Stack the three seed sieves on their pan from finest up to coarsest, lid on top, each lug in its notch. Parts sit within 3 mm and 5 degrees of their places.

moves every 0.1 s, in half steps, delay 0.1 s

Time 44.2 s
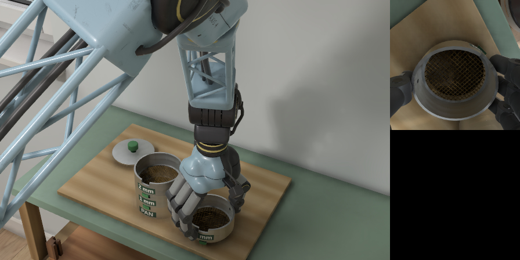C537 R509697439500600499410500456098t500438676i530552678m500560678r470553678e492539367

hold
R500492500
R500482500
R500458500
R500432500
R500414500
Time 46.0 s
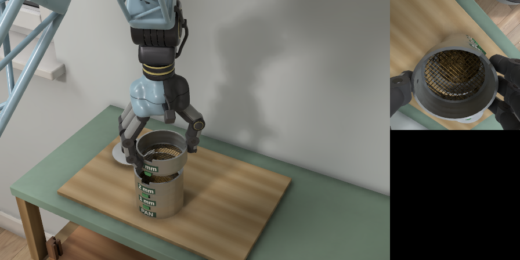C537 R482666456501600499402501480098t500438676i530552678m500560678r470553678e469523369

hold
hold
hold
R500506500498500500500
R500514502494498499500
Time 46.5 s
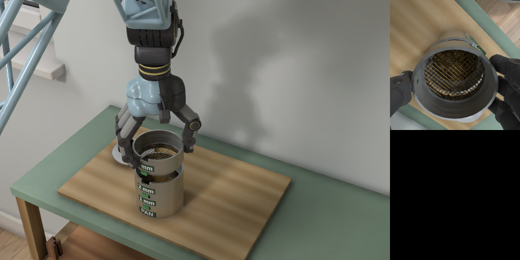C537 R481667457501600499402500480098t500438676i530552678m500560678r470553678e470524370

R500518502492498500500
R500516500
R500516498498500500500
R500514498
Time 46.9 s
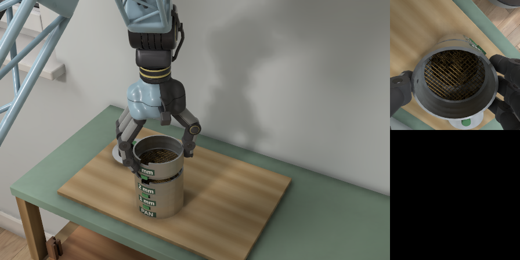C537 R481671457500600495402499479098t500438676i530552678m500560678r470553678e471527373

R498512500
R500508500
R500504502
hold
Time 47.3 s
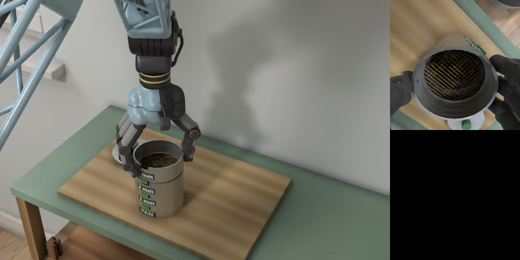C537 R481673457501600495402500479098t500438676i530552678m500560678r470553678e471527374

R500500502502500500500
R500500502506500501500
R500502502506500501500
R500502500506500501500
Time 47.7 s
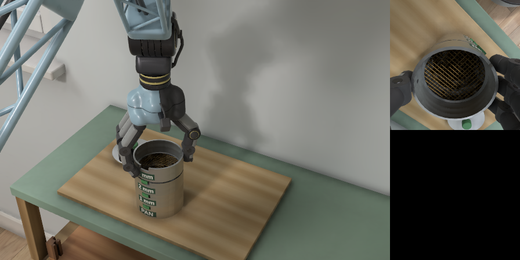C537 R481673457500600497402500480098t500438676i530552678m500560678r470553678e472527374

R500504502
R500504502
hold
hold
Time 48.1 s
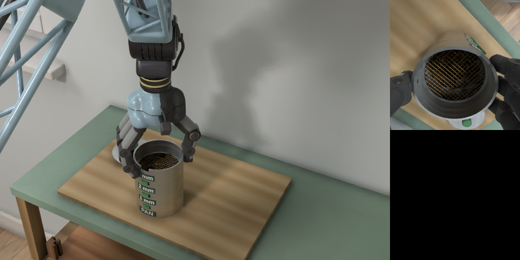C537 R481674457500600499402500480101t500436675i530552678m500560678r470554678e472527373

Rt500511500i500495500m500492500r500494500
R500502500t500500499i500499500m500499500r500500501
R500500500t500499500i500501500m500501500r500501500
R500498500
Rt500500501i500501500m500501500r500501499
R500498500t500499500i500502500m500501500r500501500
Rt500496500i500506500m500505500r500506500
Rt500493500i500513500m500508500r500511500
Rt500493500i500513500m500508500r500512500
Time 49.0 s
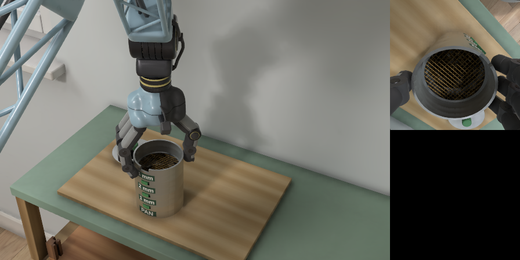C537 R481673458500600499402500479109t500433676i530559678m500565678r470559678e472527373

R500498500t500497500i500509500m500504500r500508500
Rm500501500
Rt500501500i500501500m500498500
hold
hold
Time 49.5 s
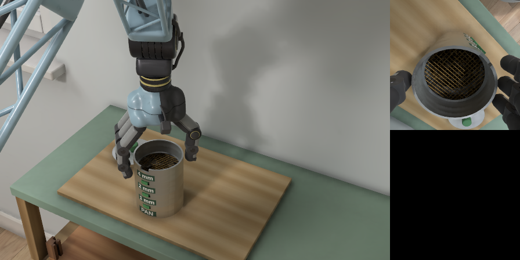C537 R481673458500600499402500480114t500431676i530567678m500568678r470567678e472527373

R500496500
R500490500
R500476500
R500464502500504500500t500502500i500498500m500497500r500498500
R496456509500518500500i500499500m500498500r500499500
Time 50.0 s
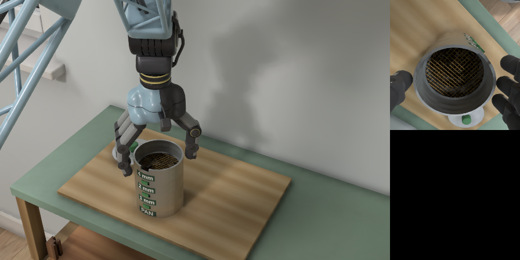C537 R481670458500600499402500480114t500430676i530567678m500568678r470567678e470525371

R492460519500534500500t500508501i500496501m500495501r500496501
R485472532500554500500t500502500i500497500m500497500r500497500
R480484539500570502500t500503500i500495500m500495500r500495500
R479496543500576502500t500502500m500495500
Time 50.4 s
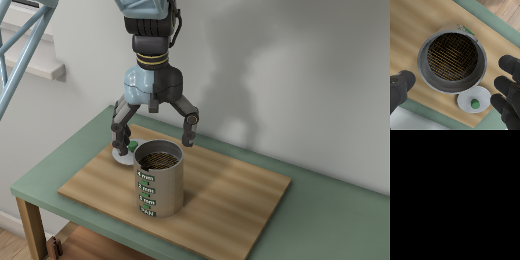C537 R479662463500600499401500511105t500435676i530564678m500563678r470564678e464523374

R481500543500578500500i500496500m500495500r500496500
R479500543500578500500t500503500i500495500m500495500r500495500
R479498545500578500500t500504500i500495500m500495500r500495500
R479500545500578500500i500495500m500496500r500495500
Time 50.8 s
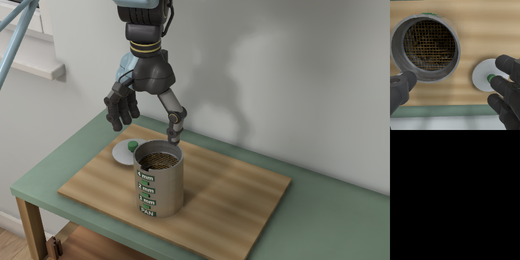C537 R474662472499600499424500565098t500437676i530559678m500558678r470559678e457524382

R479500543502578500500t500505500i500495500m500495500r500495500
R479500543502578498500i500495500m500495500r500495500
R481504543500578500500t500505500i500495500m500495500r500495500
R479522545500578500500t500507500i500495500m500495500r500495500
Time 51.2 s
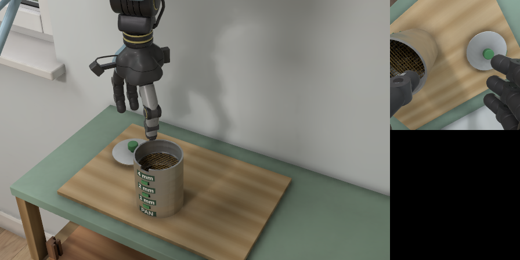C537 R470662482499600500474500596088t500441676i530553678m500552678r470553678e449527391

R481542545502578500500t500505500i500495500m500495500r500495500
R479566545502578500500t500504500i500495500m500495500r500495500
R479584543500578500500t500505500i500495500m500495500r500495500
R481590541500572500500t500505500i500495500m500496500r500495500
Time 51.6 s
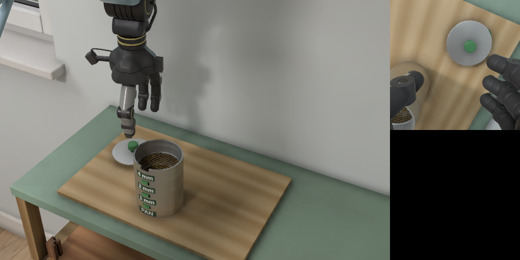C537 R465673492499600500532500595077t500446676i530548678m500547678r470547678e442536404

R483580535502562498500t500506500i500495500m500495500r500495500
R489554522502542498500t500505500i500495500m500495500r500495500
R494528511502524498500t500505500i500496500
Rt500505500m500498500
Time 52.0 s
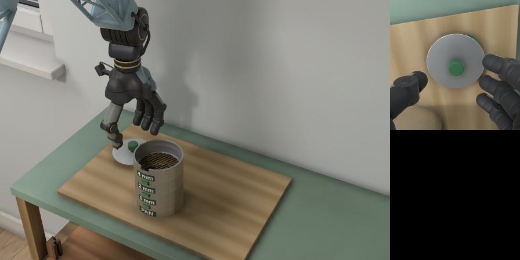C537 R462688498500600500567500574066t500452676i530542678m500542678r470542678e437544413

Rt500501500i500499500
Rt500505499i500497499m500497499r500497499
R500500500t500501500i500499500m500499500r500499500
Rt500502500i500499500m500499500r500499500
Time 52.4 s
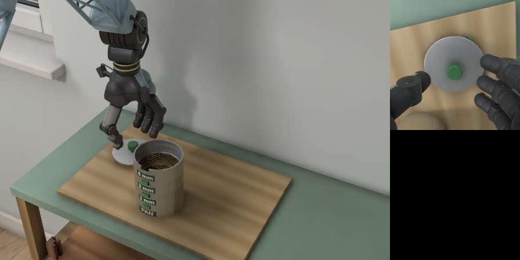C537 R462688499500600501568499573060t500456676i530540678m500539678r470540678e437544413

R500502500i500499500r500499500
R500506498t500504500i500496500m500497500r500496500
R500516498t500505500i500495500m500496500
R500524500498500502500t500505500i500495500m500495500r500495500
R500530500t500505500i500495500m500495500r500495500
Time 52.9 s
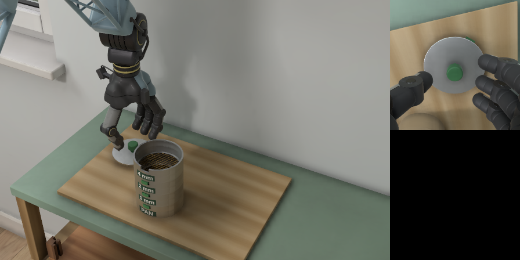C537 R462691498500600500568500573054t500459676i530536678m500537678r470536678e438546415

R500530500t500505500i500495500m500495500r500495500
R500520498t500505500m500496500r500496500
R500508500t500502500i500500501m500501500r500500501
R500504500t500506499i500497500m500498500r500497500
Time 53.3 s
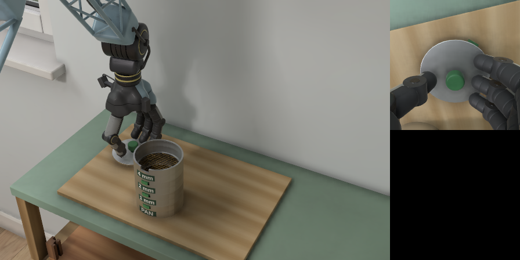C537 R462696499500600499568501573044t500464676i530531678m500532678r470531678e438549417

Rt500501500i500499500m500499500r500499500
Rt500504500i500495499m500495500r500495499
Rt500506500i500493500m500493500r500493500
Rt500510500i500490500m500490500r500490500
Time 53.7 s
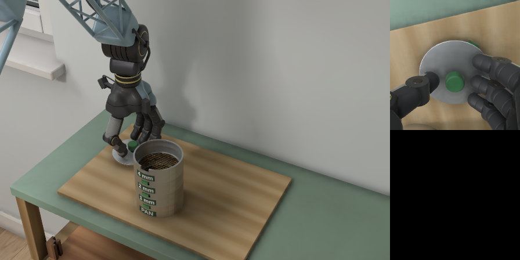C537 R462696499500600500568501573039t500467676i530529678m500529678r470529678e438549417

Rt500512500i500489500m500489500r500489500
Rt500510500i500495500m500496500r500495500
Rt500504500i500495500m500501500r500495500
Rt500505498i500498499m500496499r500498499
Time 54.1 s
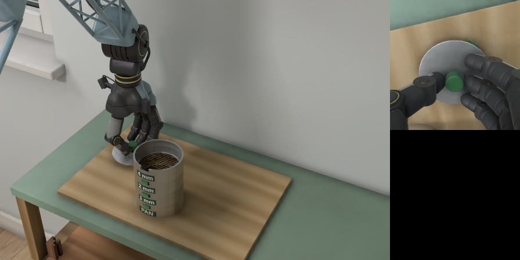C537 R462696499500600500568500573022t500477676i530519678m500522678r470519678e438549417

Rt500510495i500495498m500490497r500495498
Rt500516493i500493497m500487496r500493497
hold
Rt500515494i500494498m500485495r500494498
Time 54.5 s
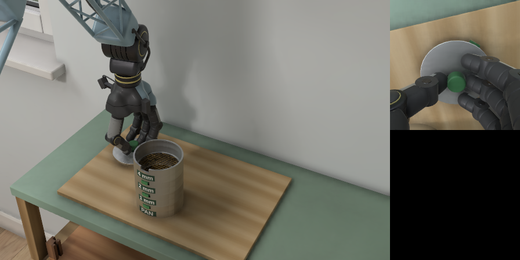C537 R462696499500600500568500573020t500480675i530513676m500523678r470513676e438549417

Rm500484495
Rm500483495
hold
hold
R500494500
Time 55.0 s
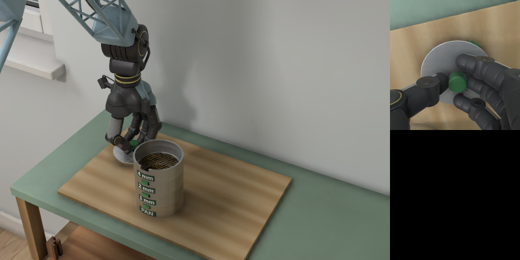C537 R462696499500600500568500573019t500481674i530509675m500524678r470509675e438549417

R500484498
R501462496500496500500
R503438495500490500500t500513495i500499500m500481494r500499500
R510418484500472500500
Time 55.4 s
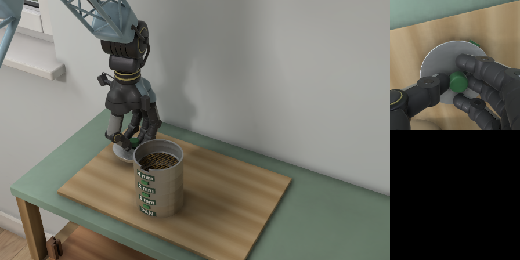C537 R462691498500600500567500575019t500482674i530509675m500525679r470509675e438544413

R514412470500452500500
R521408459500438500500t500511496m500480493
R522408453498428500500t500510496
R522412451498424500500t500509497i500501501r500501501
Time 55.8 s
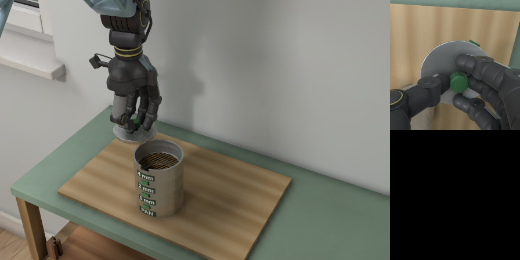C537 R466672491500600501534499594019t500482674i530508675m500525679r470508674e443531399

R524420452498422500500
R525440450498422500500t500508498m500481494
R524462452498422500500m500483494
R522482451498422500500t500507498i500501501m500485496r500501501
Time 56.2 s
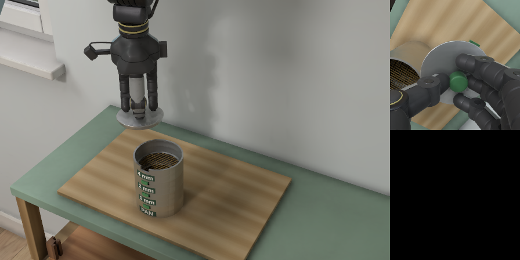C537 R471657480501600500476500597020t500481675i530509675m500524679r470509675e448523385

R522494451498424500500t500507498i500502501m500487496r500502501
R525500450498424500500t500505498i500502501r500502501
R525504450498422500500t500504498i500503500m500488496r500503500
R522508451498422500500t500503499
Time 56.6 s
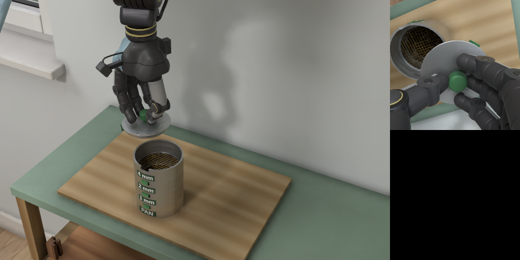C537 R476655470501600500427501568020t500480676i530511676m500524679r470511676e455520376

R522508453500424500500t500503499i500502500m500489496r500502500
R521506457500432500500t500505498m500487495
R518506461498442500500t500510497i500498500m500485495r500498500
R511504476498462500500t500511496i500497499
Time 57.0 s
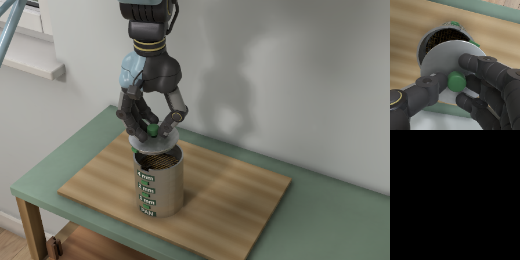C537 R480657460501600500402501520020t500479676i530513676m500522679r470513676e461518368

R506502489500480500500t500513495m500485495r500497499
R501500496500492502500t500511496
Rt500510497m500486496r500499500
Rt500509497
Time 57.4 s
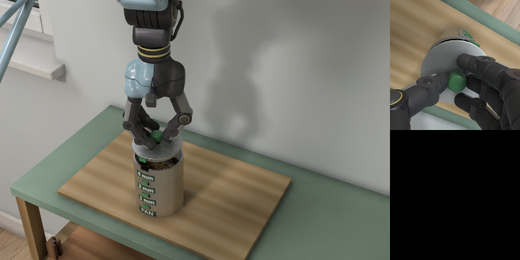C537 R481658457500600500400500506020t500480676i530510675m500523679r470510676e463519367

Rt500508497m500485495
Rt500506498i500501501m500487496r500501501
R504506499499498504500i500502501
R506514501498498508500t500505498m500488496r500502500
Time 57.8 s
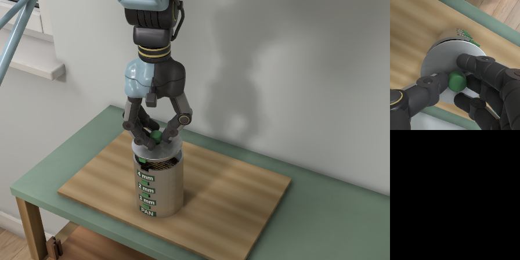C537 R481658457500600500400500506020t500480676i530511676m500523679r470511676e464519367

R506516501498498508500t500504499r500502500
R502516500499498506500i500501501m500489497
R500514500m500487496
R500514500t500506498
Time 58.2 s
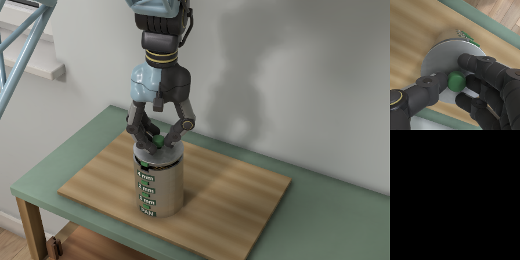C537 R482661458495600499400495504021t500479676i530512677m500523679r470512677e468522369

R500514500t500506498m500489496
R498512498t500505498m500490497
R500508500i500501500
R500504500m500491497
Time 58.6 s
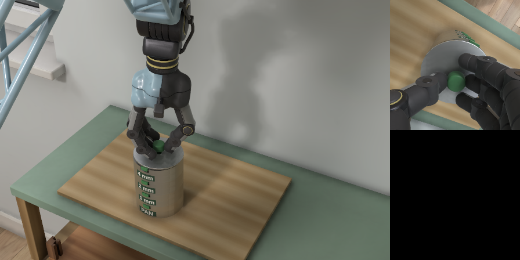C537 R482664457495600499400495504020t500479676i530512677m500522679r470513677e468523370

R500502500m500490497
Rm500488496
Rt500506498i500499500
Rt500507498m500487496r500499500
R500502500t500505499m500490497
Rt500502500m500497499r500499500
R500500500t500499500i500501500m500501500r500501500
Ri500502500r500502500
R500498500t500499500i500503500m500501500
Rt500499500r500502500
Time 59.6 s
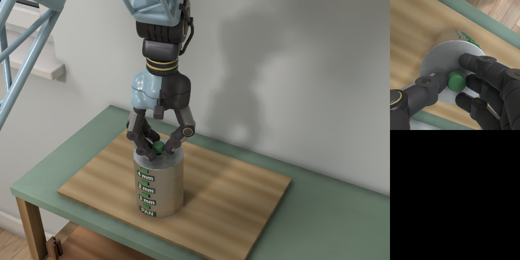C537 R482665458495600499400495504024t500478676i530514677m500524679r470513677e468523370

Rt500496500i500504500m500503500r500504500
Rt500492499i500509500m500506499r500510500
Rt500494500i500510501m500504499r500510501
Rt500497500m500501499r500508501
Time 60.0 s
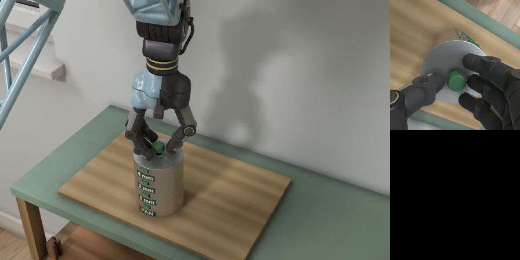C537 R482664458495600499400495504033t500472676i530521677m500529679r470521677e468523370

Rm500498500r500505501
Ri500502500m500497500
hold
R500498500t500499500i500503500m500500499r500502501
R500496500t500498500m500502500r500503501
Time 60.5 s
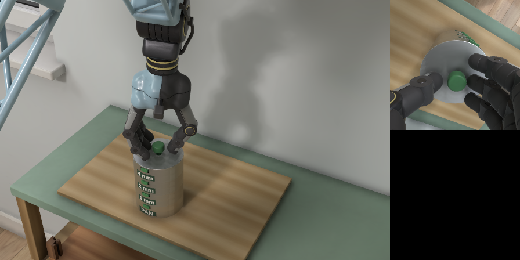C537 R482664458495600499400495504031t500471676i530526678m500526678r470526678e468523370

R498490498t500499500m500501500r500502500
R493474486t500496500i500504500m500504500r500504500
R486456470t500499500i500501500m500501500r500501500
R474442448t500496500i500504500m500504500r500504500
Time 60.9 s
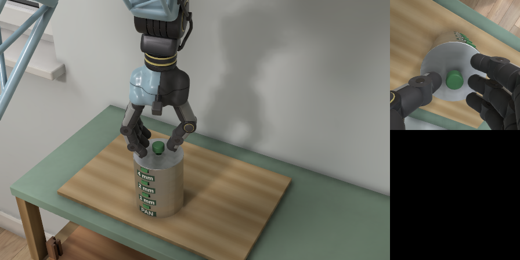C537 R480659455495600499400495504037t500469676i530530678m500529678r470529678e465519365

R466438430t500499500i500501500m500501500r500501500
R459448420t500496500i500504500m500504500r500504500
R458462418t500499500i500501500m500501500r500501500
R462480425t500496500i500504500m500504500r500504500
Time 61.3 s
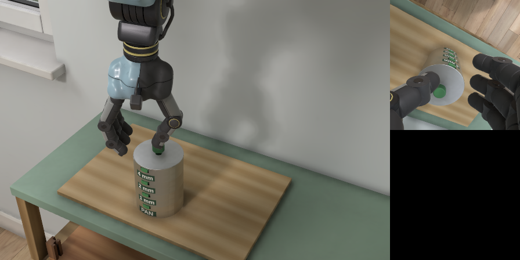C537 R472648439495600499400495504042t500466676i530532678m500532678r470532678e452508350

R470492437t500499500i500501500m500501500r500501500
R480500459t500496500i500504500m500504500r500504500
R490500480t500493500i500506500m500506500r500506500
R496500491t500491500i500508500m500509500r500509500
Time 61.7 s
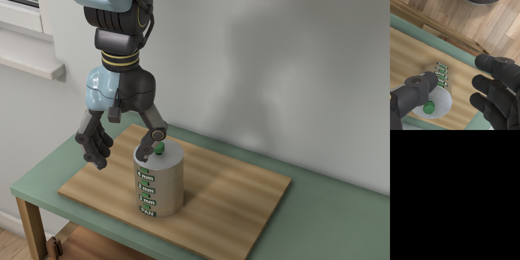C537 R467647429495600499400495504049t500463676i530536678m500535678r470535678e445504344

hold
R500500500
hold
hold
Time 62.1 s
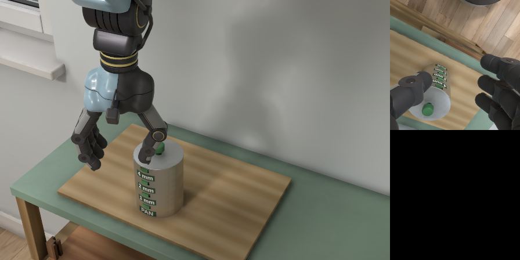C537 R467647429494600499400495504062t500456676i530541678m500542678r470542678e445504344

hold
hold
hold
hold
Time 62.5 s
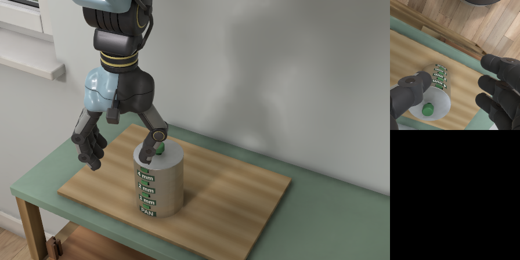C537 R467647429494600499400495504063t500456676i530542678m500542678r470542678e445504344

hold
hold
hold
hold
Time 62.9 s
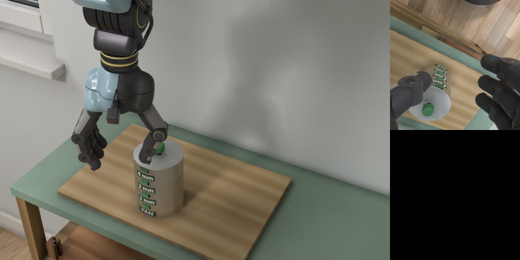C537 R467647429494600499400495504063t500456676i530542678m500542678r470542678e445504344

done
